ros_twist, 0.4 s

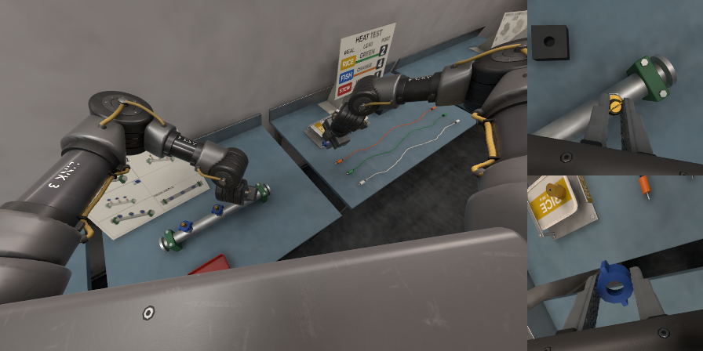R 607 -352 183, 37 -6 -93, -91 -25 -35, 35. L 447 14 121, 42 -14 -90, -33 -94 -1, 14. Base. Head -8 57. Camera 119 -10 734, 54 -8 -84, -14 -99 0

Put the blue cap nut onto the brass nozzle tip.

right_twist: {linear: {x: 0.000, y: 0.000, z: 0.000}, angular: {x: 0.00, y: 0.00, z: 0.00}}
right_gripper: {position: 0.025}
left_twist: {linear: {x: 0.001, y: 0.000, z: -0.002}, angular: {x: 0.00, y: 0.00, z: 0.00}}
left_gripper: {position: 0.034}
cmd_vel: {linear: {x: 0.000, y: 0.000}, angular: {z: 0.000}}
head: {pan: 0.00, tilt: 0.00}
